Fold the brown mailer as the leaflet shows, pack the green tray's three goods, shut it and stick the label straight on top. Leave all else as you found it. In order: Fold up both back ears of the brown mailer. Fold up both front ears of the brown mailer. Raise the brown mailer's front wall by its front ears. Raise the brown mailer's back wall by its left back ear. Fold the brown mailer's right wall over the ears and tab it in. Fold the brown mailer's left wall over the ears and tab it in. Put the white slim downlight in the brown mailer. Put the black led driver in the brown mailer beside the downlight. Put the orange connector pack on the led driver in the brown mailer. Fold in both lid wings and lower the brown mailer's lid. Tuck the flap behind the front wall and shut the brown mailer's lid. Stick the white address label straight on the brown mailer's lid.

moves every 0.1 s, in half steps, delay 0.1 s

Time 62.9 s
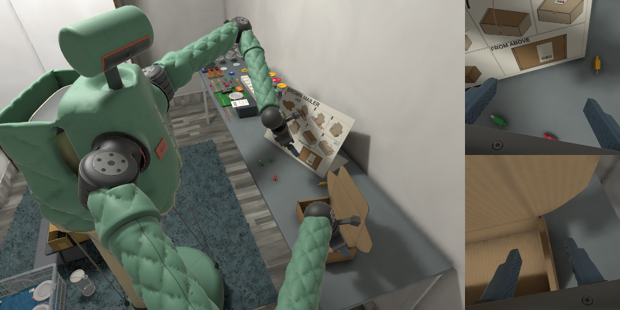C540 R582719388551586508515500401055e494656274 L557702508549585522517516403110e496609607

L476472604508498501500e401500557
L474472603508498501500e392514557
L472474602508498501500e391532548
L469472606510498501500e388524545
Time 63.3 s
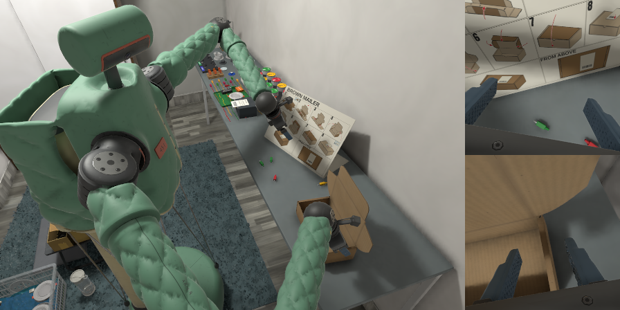C540 R582719388551586508515500401055e494656274 L552696530548583528518522404110e471612622

L469472604511496499500
L467470605511496499500
L466472602508498501500
L464470600508498501500
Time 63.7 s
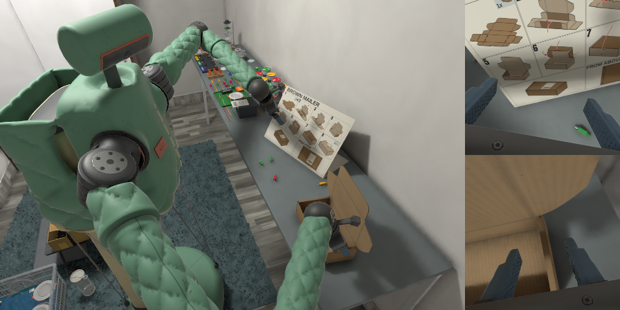C540 R582719388551586508515500401055e494655274 L545689553546581535520529406110e444619631

L462470599511496499500
L462470599511496499500
L461472599510496501500e405536500
L459470598510498501500e407542494
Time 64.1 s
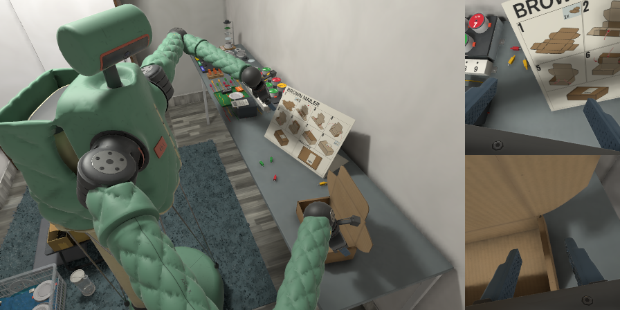C540 R582719388551586508515500401055e494656274 L537682575546579541522535409110e417626634

L458470600511498499500
L458468600511496499500
L458470600511496499500e429524485
L459468598513496500500e438526483
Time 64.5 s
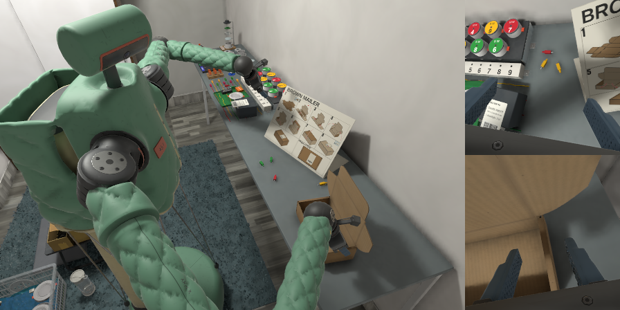C540 R582719388551586508515500401055e494656274 L529675596544576548523542412110e394635632

L459470598512496502500e442522485
L459470598510498501500e442518483
L459470598511498499500e447514482
L459468596511496499500e459512484
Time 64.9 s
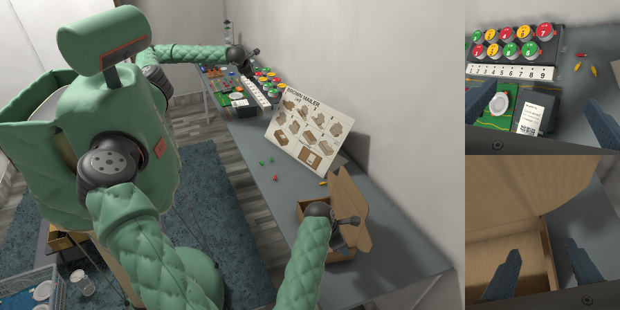C540 R582719388551586508515500401055e495656274 L520668617542572554524549416110e376641627

L462470588510496501500e466508489
L466476577508498501500e474508489
L474482559506498500500
L483486539504498499500
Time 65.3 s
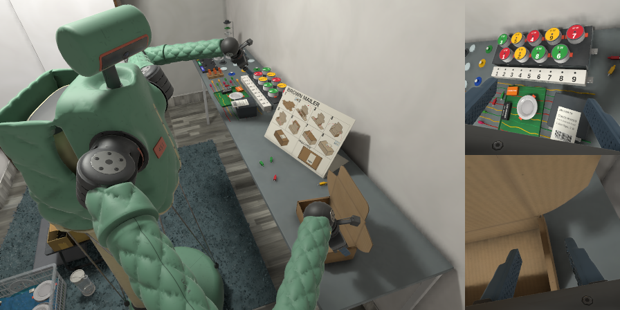C540 R582719388551586508515500401055e495656274 L512662637541569560526554420110e365644622

L487492525504498499500e499480504
Le506480506
L496500501
hold
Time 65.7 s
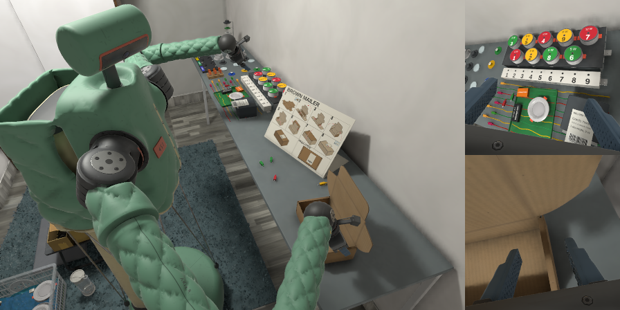C540 R582719389551586508515500401055e495656275 L510660643541567562527556422110e362642621

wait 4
L499502497
hold
hold
hold
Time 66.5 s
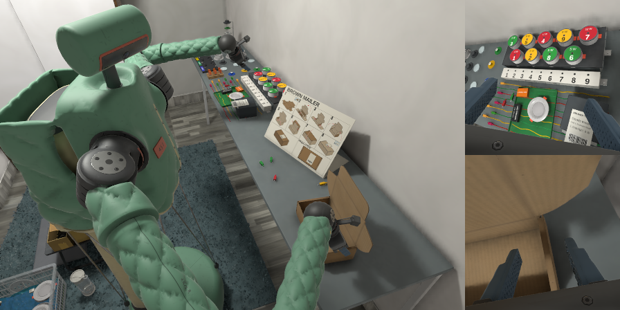C540 R582719388551586508515500401055e495656274 L510660643541567562527556422110e362642621

R497498497503504503500 L494514506496498499500
R493494496506510508500 L490530518492494499500
R490490492510516514500 L484552535484488499500e506506502
R487486489514520520500 L480572546478484497500e504512499
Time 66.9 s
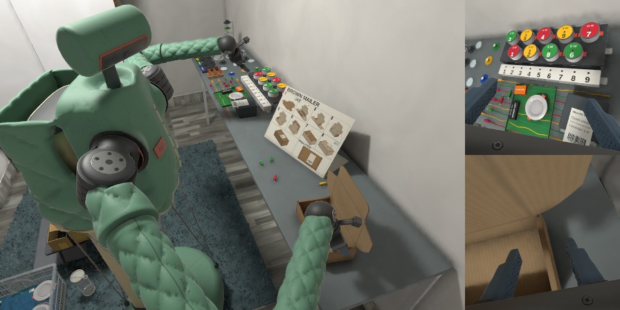C540 R581719388547588508510504401055e495656274 L509664645539569561529553420110e362642621

R485482489516522522500 L478580552478482497500e506512500
R485482487516526522500 L476582553476480496500e508512501
R487482487516526522500 L476584553474480496500e508512501
R485482489516524522500 L476584551476480496500e509508503
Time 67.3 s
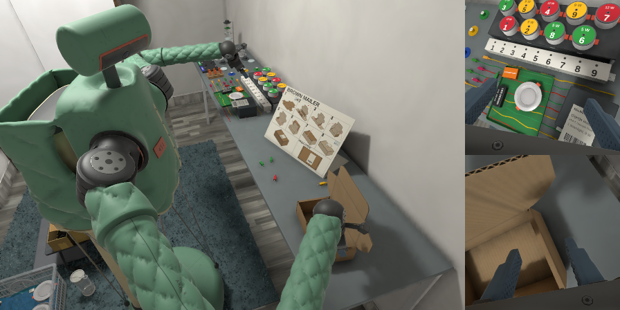C540 R579715385534593512490516402055e493654273 L504681657533579552542537417110e360646620

R485480489516524522500 L476584551476480496500e513508504
R485482489516524522500 L478582552476480496500e517510506
R487480489518526523500 L478582554475480498500e519512506
R489482490518526523500 L476582551475482498500e523510508
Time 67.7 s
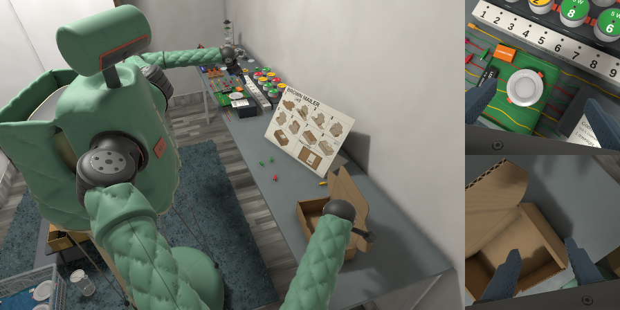C540 R576710383521596518469524408055e491653271 L500700669528587541556520419110e360649619

R491482489516524520500 L478578547476482496500e523510508
R493480489516524520500 L481570544478482497500e525510508
R497482491516524522500 L483560537482484496500e525508508
R501480490516524522500 L488546530486488497500e523506508
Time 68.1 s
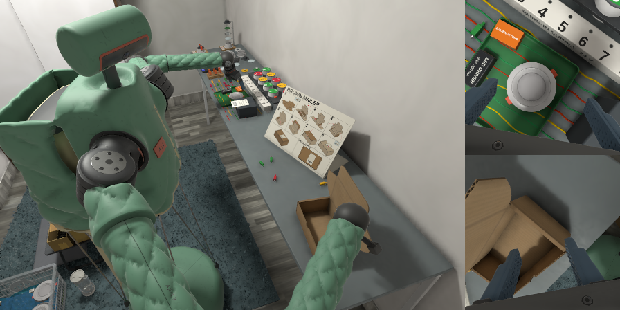C540 R575706381510596527448528419055e489652269 L496716679525593529566505425110e363652620

R505480491518524523500 L492532518492494499500
R510480491518524523500 L494518511496496499500
R515478492518524523500 L495508503498498499500
R520478492516526522500
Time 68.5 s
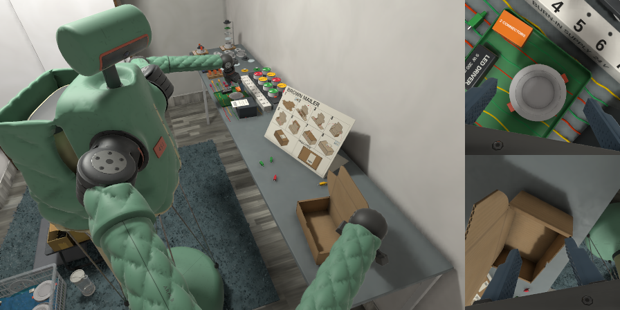C540 R576701380499592538430527434055e488652268 L494722683524594524570500429110e366653620

R522478491516526520500
R523480493516524520500 L498500499
R525478494518524523500
R527482496516524522500
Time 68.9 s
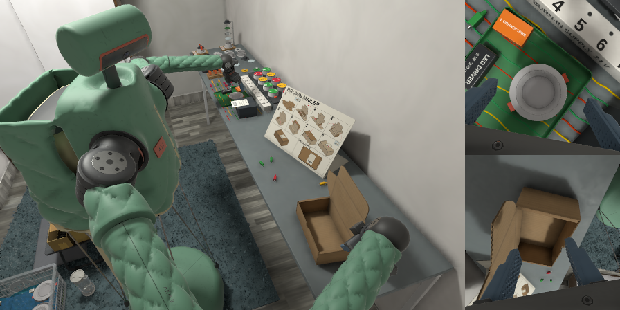C540 R582696378493586550415521452055e488652269 L494722683524594524570500429110e366653620

R528484497516524520500 L498500499
R530488499516524520500
R531494502516524522500
R534498505516524520500e521508518
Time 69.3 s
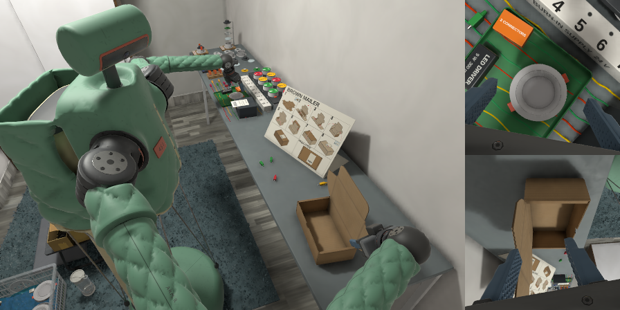C540 R589693378490578562405511470055e490654271 L494722683524594524570500429110e366653620

R532500506514520515500
R526500504510516514500
R516500503508510509500
R508500501505506504500
